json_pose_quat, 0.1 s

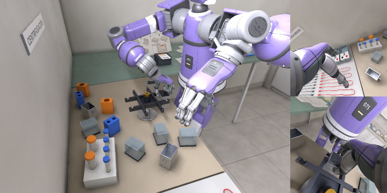R 198 -9 119, 0 -1 -100, -97 24 0, 43, tips 15 18 124, 24 75 125, 6 75 125, -11 43 56. L 406 369 357, 0 0 -100, -100 0 0, 96, tips 15 12 123, 21 -106 124, 4 -106 125, -13 -107 122. Base. Camera 733 610 657, -46 -68 -56, -83 56 0
{"right": {"position": [0.198, -0.009, 0.119], "rotation": [0.004, 0.617, -0.787, 0.002], "gripper": 0.043, "thumb": [0.015, 0.018, 0.124], "index": [0.024, 0.075, 0.125], "middle": [0.006, 0.075, 0.125], "ring": [-0.011, 0.043, 0.056]}, "left": {"position": [0.406, 0.369, 0.357], "rotation": [0.000, 0.707, -0.707, 0.000], "gripper": 0.096, "thumb": [0.015, 0.012, 0.123], "index": [0.021, -0.106, 0.124], "middle": [0.004, -0.106, 0.125], "ring": [-0.013, -0.107, 0.122]}, "base": [0.000, 0.000, 0.000]}

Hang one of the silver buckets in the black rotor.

{"right": {"position": [0.198, -0.009, 0.113], "gripper": 0.028, "thumb": [0.017, 0.040, 0.119], "index": [0.023, 0.064, 0.123], "middle": [0.006, 0.064, 0.122]}, "left": {"position": [0.406, 0.369, 0.356]}}
